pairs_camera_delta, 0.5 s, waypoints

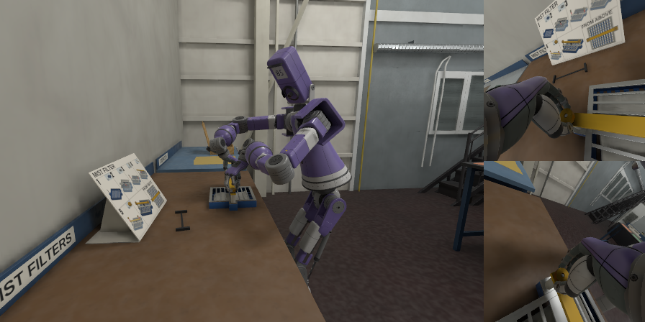R -68 81 1430, 1 98 20, 69 -15 71, 23, tips 18 27 124, 24 66 125, 6 64 125, -10 43 56. L -44 133 1166, 0 98 19, 77 -12 63, 24, tips 13 -24 124, 24 -63 125, 6 -64 125, -10 -43 56. Base. Camera 465, 0 -98 -19

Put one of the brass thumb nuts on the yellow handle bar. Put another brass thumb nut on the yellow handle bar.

R: position x=+0 y=+1 z=-1 rotation rx=+0.1 ry=+54.6 rz=+11.0 grip=-15 thumb thumb_x=-3 thumb_y=+16 thumb_z=-4 index index_x=-2 index_y=-10 index_z=-3 middle middle_x=+0 middle_y=-7 middle_z=-3 ring ring_x=+0 ring_y=-1 ring_z=+1 | L: position x=+0 y=+1 z=+1 rotation rx=+0.2 ry=+54.9 rz=+10.3 grip=-15 thumb thumb_x=+6 thumb_y=-17 thumb_z=-4 index index_x=-1 index_y=+9 index_z=-3 middle middle_x=+0 middle_y=+6 middle_z=-2 ring ring_x=+0 ring_y=+0 ring_z=+0 | base forward=+0 left=+0 turn_left=+0.0
